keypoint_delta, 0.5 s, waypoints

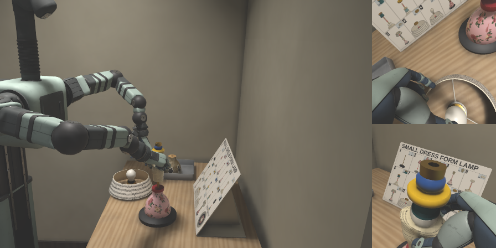R -93 504 1132, -1 80 60, 100 1 1, 41, tips 14 9 105, 21 64 105, 5 62 105, -8 37 47. L -203 572 1358, -46 85 -26, -87 -49 -7, 44, tips 12 -1 105, 13 -78 105, 5 -37 62, -8 -34 55. Base. Camera 1457, 1 27 96, 100 -3 0

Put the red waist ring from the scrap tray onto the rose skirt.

R500532500514500500486500500t502519497i499492499m500492498r500500500 L497515494488499534492505546t500500500i500500500m500500500r500500499 B500500500
